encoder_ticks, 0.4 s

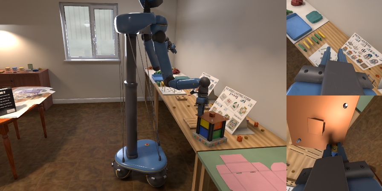R joints 63 17 89 0 -106 -11, 286 -623 993, -1 0 -100, -79 -61 1, 22. L joints 30 20 142 0 -112 0, 481 447 1316, 66 38 -65, 50 -87 0, 26. Torso joints 834. Base. Camera -365 -1728 1523, 20 93 -31, 98 -21 1
2764,2242,3064,2043,837,1927,22,2391,2276,3660,2050,772,2048,26,834,0,0,2048

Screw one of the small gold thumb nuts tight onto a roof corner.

2764,2243,3063,2044,836,2517,12,2391,2276,3658,2050,774,2048,26,835,0,0,2048
